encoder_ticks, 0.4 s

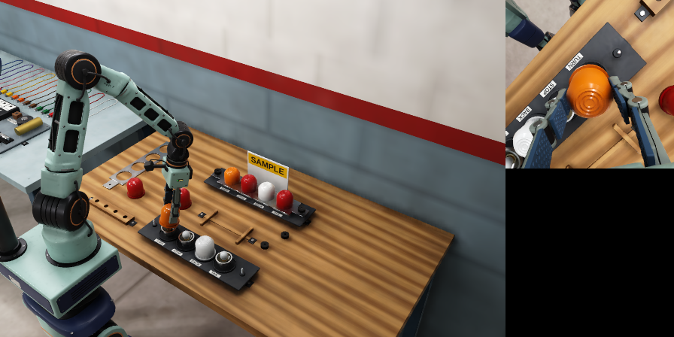R joints -18 22 -35 126 21 50 -2, 350 -54 124, -18 11 -98, 50 87 0, 57. Torso joints 439. Base. Camera -475 -1001 1190, 65 48 -59, 59 -81 -1
1843,2304,1650,3477,2284,2612,2028,57,439,0,0,2048

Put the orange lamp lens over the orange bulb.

1847,2318,1657,3478,2292,2600,2022,49,439,0,0,2048
